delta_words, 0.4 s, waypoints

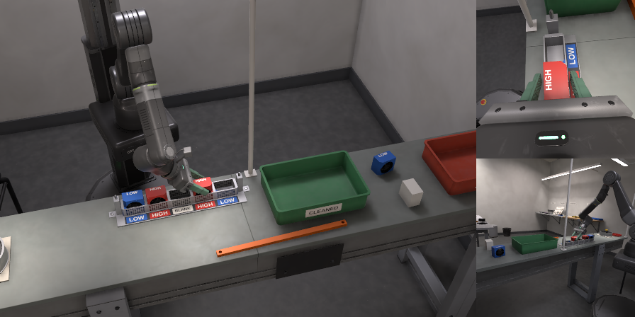R -123 1298 1225, 67 72 18, 25 0 -97, 52. Base. Camera 2097, 0 69 72, 100 1 0

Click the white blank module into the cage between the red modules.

R right 7 up 37 away 12 cw 4 tipright 1 open 24
